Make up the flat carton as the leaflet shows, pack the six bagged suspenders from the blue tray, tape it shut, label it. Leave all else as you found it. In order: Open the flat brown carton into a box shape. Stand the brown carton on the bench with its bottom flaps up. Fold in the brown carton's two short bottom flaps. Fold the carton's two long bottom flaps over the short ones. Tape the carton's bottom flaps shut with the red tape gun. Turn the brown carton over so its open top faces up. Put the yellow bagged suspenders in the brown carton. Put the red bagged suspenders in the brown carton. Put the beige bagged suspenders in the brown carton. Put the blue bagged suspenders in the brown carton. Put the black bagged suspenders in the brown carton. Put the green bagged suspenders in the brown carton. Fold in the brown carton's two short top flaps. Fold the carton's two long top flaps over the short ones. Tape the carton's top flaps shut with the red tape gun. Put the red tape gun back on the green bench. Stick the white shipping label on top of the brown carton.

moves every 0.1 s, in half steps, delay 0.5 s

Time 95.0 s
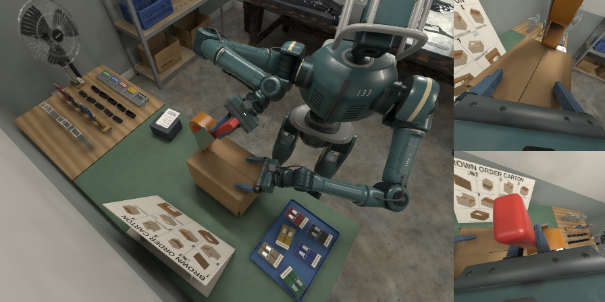C559 R487643351422556472438441552022e480613422 L510687338415540534537500593105e628679311

L538496559500484497500
L551500577500480497500
L553502578500478500500
L545506569500480500500
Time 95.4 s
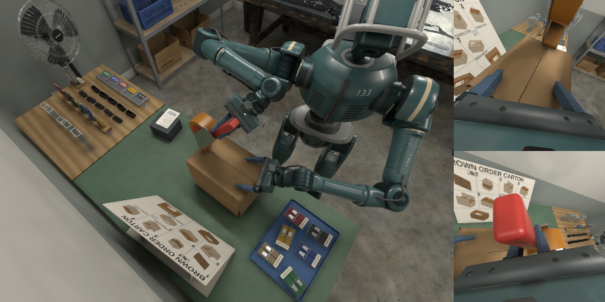C559 R487643351422556472438441552022e480613422 L510687338415541533537500593105e628679311

L538510556500484500500
L520520532500490500500
L506532511
L499532499
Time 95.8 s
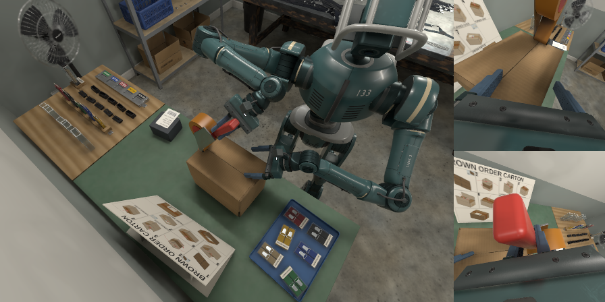C559 R487643351422556472438441552022e481612423 L518687350413544523526500596105e631682311

hold
L498530496
hold
hold
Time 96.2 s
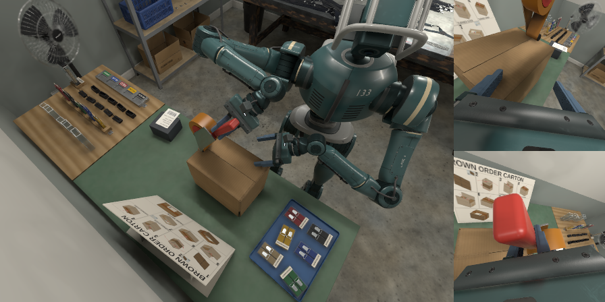C559 R487643351422556472438441552022e481612423 L525687360410542514517502599105e633692318

R505510491498498496500 L498530496
R514512485500498497500e507488487 L498532496
R520514481501498499500e516474479
R524514476501500499500e522464474
R534516469501500499500e532454462
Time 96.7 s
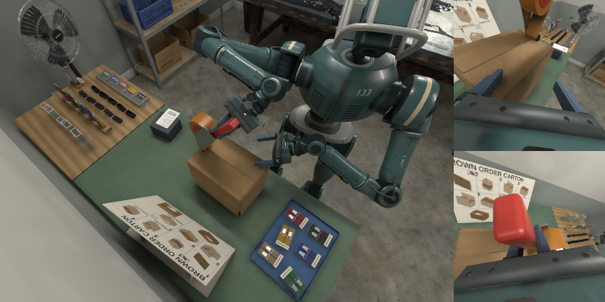C559 R487643351422556472438440552022e481612423 L525688361409540514517504598105e634693319

R542516460501500499500e543450450
R548518457501500499500e549456444
R549518455501500499500e551458444
R549518455501500499500e550470443
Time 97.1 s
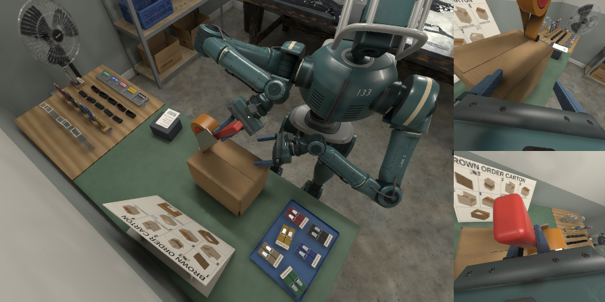C559 R489643349421555472439439550022e483608419 L525688361409540514517505598105e634693319

R549518455500500497500e546484444
R549518455500498497500e552482450
R549518455500498497500e555482452
R549518455500500497500e550494451
